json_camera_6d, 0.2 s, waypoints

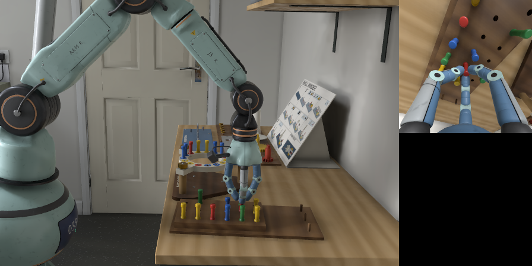R 108 159 1056, -2 97 25, 5 -24 97, 10, tips 0 -11 147, 12 7 147, -12 7 147. Base. Camera 485, 2 -97 -25
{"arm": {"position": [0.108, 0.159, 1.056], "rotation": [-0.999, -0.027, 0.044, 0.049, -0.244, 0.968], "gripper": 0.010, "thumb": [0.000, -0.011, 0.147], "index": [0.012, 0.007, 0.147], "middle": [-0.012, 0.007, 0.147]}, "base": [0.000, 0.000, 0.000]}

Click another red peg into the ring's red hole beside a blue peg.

{"arm": {"position": [0.107, 0.130, 1.054], "rotation": [-0.999, -0.025, 0.040, 0.045, -0.245, 0.969], "gripper": 0.000, "thumb": [0.000, 0.001, 0.140], "index": [-0.004, -0.002, 0.137], "middle": [0.004, -0.002, 0.137]}, "base": [0.000, 0.000, 0.000]}
